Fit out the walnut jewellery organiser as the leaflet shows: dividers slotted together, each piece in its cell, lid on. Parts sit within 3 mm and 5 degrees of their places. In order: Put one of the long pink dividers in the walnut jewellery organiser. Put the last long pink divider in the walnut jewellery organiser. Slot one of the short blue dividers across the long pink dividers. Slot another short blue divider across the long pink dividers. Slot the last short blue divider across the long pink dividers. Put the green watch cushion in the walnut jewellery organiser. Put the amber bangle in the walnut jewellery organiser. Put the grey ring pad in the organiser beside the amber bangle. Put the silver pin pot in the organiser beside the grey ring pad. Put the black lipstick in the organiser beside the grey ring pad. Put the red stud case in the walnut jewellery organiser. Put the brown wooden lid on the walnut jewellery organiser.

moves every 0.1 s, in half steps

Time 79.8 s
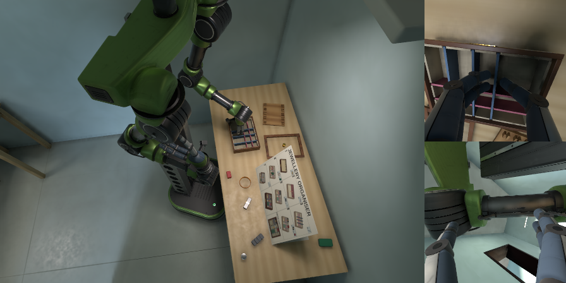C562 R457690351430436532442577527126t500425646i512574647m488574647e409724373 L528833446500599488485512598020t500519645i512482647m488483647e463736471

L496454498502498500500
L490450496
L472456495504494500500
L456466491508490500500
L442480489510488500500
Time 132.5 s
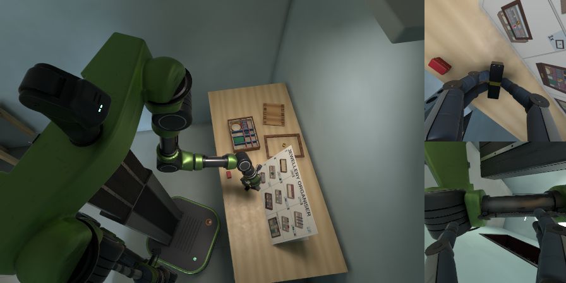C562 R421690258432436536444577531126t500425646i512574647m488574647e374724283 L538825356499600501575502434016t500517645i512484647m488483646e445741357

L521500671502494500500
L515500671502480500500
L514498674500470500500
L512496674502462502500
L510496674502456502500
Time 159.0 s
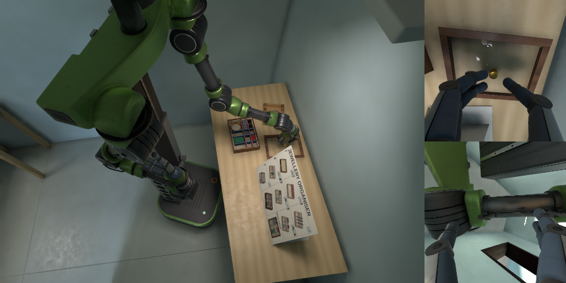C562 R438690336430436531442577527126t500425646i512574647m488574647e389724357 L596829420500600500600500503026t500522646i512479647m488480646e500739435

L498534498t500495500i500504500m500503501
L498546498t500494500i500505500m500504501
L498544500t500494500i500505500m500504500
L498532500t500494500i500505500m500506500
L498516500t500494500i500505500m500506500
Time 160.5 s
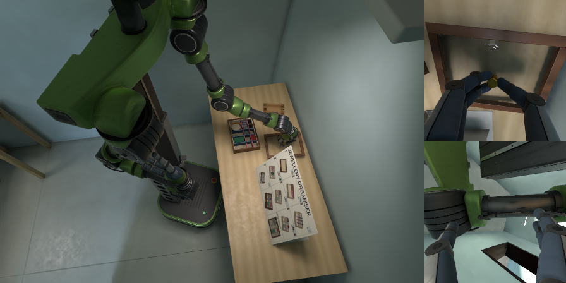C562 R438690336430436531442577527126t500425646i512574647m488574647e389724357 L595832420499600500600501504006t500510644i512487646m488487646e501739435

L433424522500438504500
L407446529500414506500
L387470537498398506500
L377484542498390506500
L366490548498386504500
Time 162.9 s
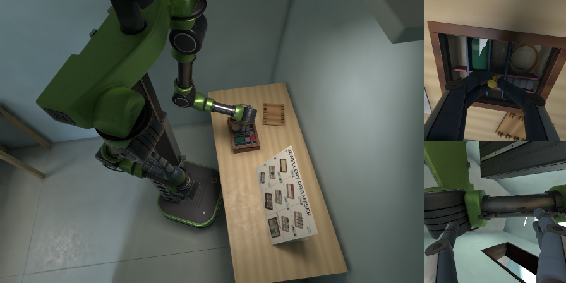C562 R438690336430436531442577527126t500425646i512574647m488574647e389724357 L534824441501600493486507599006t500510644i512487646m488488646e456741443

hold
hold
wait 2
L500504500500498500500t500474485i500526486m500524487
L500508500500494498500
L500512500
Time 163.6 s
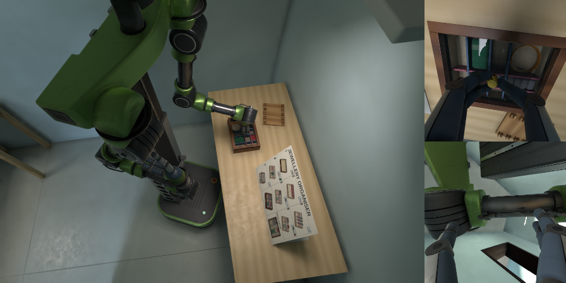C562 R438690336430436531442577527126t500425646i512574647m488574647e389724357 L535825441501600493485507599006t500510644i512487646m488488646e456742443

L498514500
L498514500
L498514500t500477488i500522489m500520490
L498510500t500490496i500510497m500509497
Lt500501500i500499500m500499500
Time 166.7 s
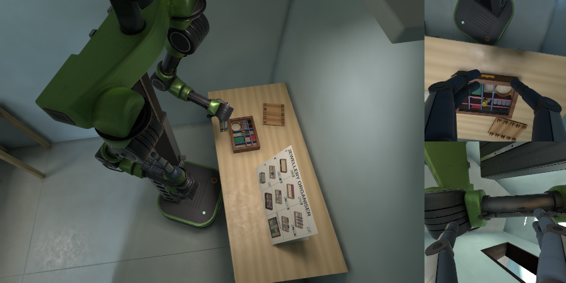C562 R437690336430436531442577527126t500425646i512574647m488574647e389724357 L502809441500600499483501599052t500535646i512466647m488466647e431730462

hold
hold
hold
hold
hold
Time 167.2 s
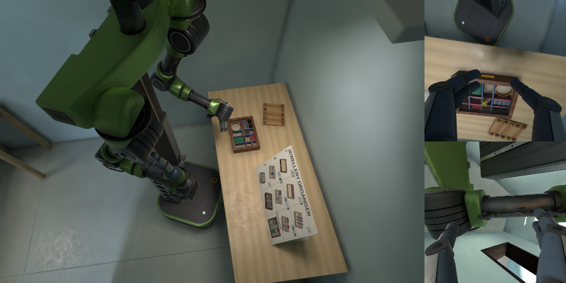C562 R437690336430436531442577527126t500425646i512574647m488574647e389724357 L502809441500600499483501599052t500535646i512466647m488466647e431730461

done
